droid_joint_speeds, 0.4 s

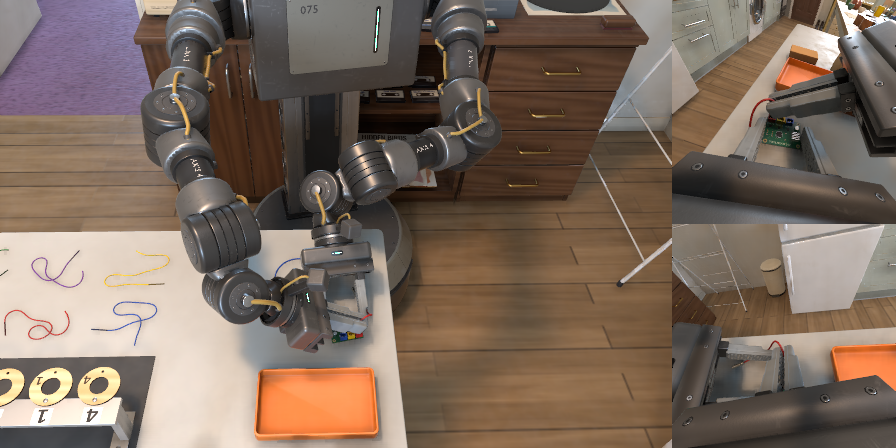R joints 91 15 -97 34 -56 55 -142, 715 -100 41, 2 81 -58, 100 -1 2, 4. L joints 72 -9 -73 69 -47 -75 -62, 693 -112 15, 85 -3 -52, -4 -100 0, 49. Torso joints 527. Camera 1171 -242 773, -66 16 -73, 21 98 2

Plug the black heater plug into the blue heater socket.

[0.02, 0.06, -0.11, -0.02, 0.04, 0.12, -0.02, 1.00, 0.00, 0.00, 0.00, 0.00, 0.00, 0.00, 0.00, 0.64, 0.000]
